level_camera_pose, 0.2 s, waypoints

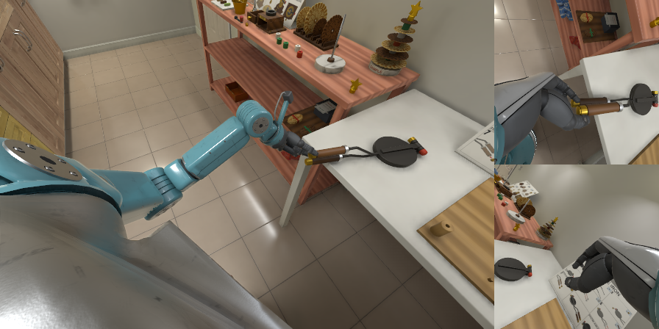R 524 231 205, 21 87 45, 37 -50 79, 12, tips 15 28 124, 15 67 126, 6 44 74. L 182 456 393, 90 36 -27, 14 -80 -59, 20, tips 15 -23 124, 15 -70 125, 7 -44 74. Base. Head 38 52. Camera 521, 0 79 61, 100 0 0
R631558301521587545537450579012t500500500i500500500m500500500 L545614348590536473514420441020t500500500i500500500m500500500 B500500500 E500500

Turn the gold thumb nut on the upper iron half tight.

Rt500500501i501500500 L546614348592520465508406466019i500501500
